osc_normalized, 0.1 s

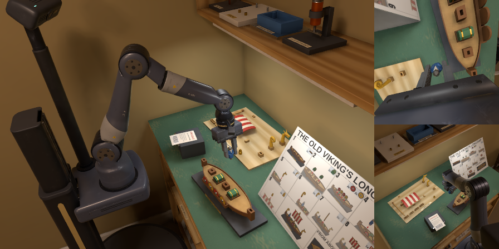R 498 -169 115, 2 -17 -98, -100 -10 0, 28. Base. Camera 97 -1007 891, 23 80 -56, 93 -35 -12

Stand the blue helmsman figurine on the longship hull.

[-0.135, -0.025, 0.031, 0.000, -0.003, 0.014, 0.64, 0.000, 0.000, 0.000]
